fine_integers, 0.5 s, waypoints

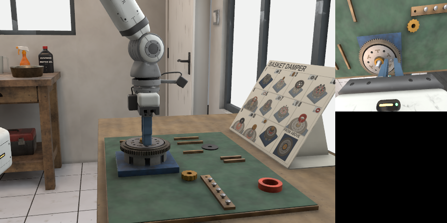R 486 221 914, 0 0 -100, 17 -99 0, 15. Base. Camera 522 -593 1155, 2 98 -21, 100 -2 0
48639,22085,91373,31286,2666,-35,1473,0,0,0

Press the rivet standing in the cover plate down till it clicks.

48663,22094,90885,31292,2665,-51,1473,14,1,0
